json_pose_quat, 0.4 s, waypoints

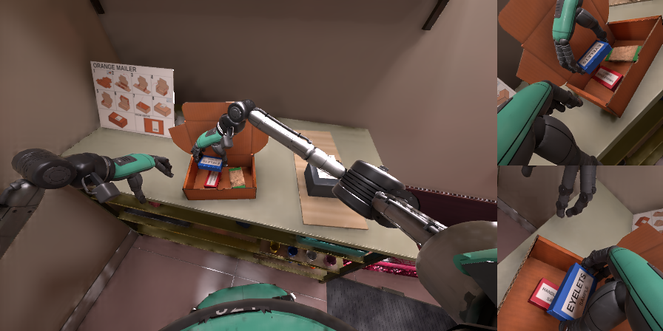R 514 65 105, -1 1 -100, 26 96 1, 74, tips 15 2 124, 21 91 125, 4 91 125, -12 90 121, -28 88 109. L 420 212 129, 7 -4 -100, -82 57 -8, 86, tips 15 5 125, 21 -93 128, 4 -99 125, -12 -100 121, -27 -98 106. Base. Head -7 44. Camera 116 -10 520, 66 -9 -74, -12 -99 1
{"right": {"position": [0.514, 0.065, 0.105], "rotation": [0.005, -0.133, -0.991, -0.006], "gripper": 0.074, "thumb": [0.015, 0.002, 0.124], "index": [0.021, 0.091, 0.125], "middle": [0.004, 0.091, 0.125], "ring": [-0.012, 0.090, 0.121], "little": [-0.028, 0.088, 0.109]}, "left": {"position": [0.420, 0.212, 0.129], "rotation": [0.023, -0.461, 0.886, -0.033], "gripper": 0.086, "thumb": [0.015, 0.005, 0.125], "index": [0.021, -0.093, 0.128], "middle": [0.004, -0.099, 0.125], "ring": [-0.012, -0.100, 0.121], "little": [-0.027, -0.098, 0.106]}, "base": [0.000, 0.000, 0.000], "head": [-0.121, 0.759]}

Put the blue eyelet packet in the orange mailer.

{"right": {"position": [0.515, 0.067, 0.068], "rotation": [0.001, -0.133, -0.991, -0.006], "gripper": 0.059, "thumb": [0.015, 0.014, 0.125], "index": [0.021, 0.085, 0.126], "middle": [0.004, 0.087, 0.125], "ring": [-0.012, 0.089, 0.122]}, "left": {"index": [0.021, -0.097, 0.126], "little": [-0.028, -0.099, 0.105]}}
